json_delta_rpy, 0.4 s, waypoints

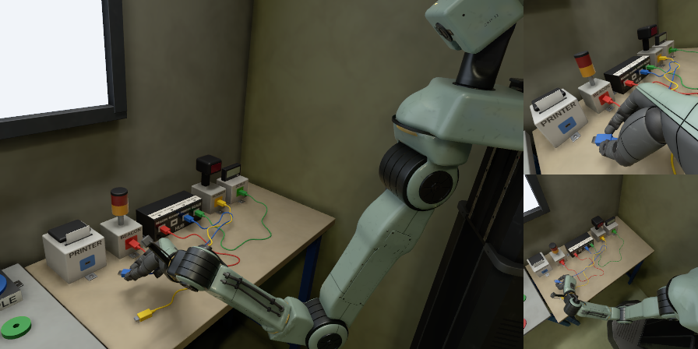R 667 59 69, 76 7 -65, 8 -100 0, 4, tips 19 40 149, 21 71 151, 8 54 75, -14 52 68. Base. Camera 283 722 666, 14 -91 -40, -98 -19 10

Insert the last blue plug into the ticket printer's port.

{"arm": {"position": {"x": 42.6, "y": 17.3, "z": 1.6}, "rotation": {"roll": 0.5, "pitch": 0.0, "yaw": -15.8}, "grip": 0.00, "thumb": {"thumb_x": 2.0, "thumb_y": 13.0, "thumb_z": -3.5}, "index": {"index_x": 2.0, "index_y": -13.9, "index_z": -4.4}, "middle": {"middle_x": 0.0, "middle_y": -0.5, "middle_z": 0.4}, "ring": {"ring_x": 0.0, "ring_y": 0.1, "ring_z": 0.0}}, "base": {"forward": -0.1, "left": 0.0, "turn_left": 0.0}}
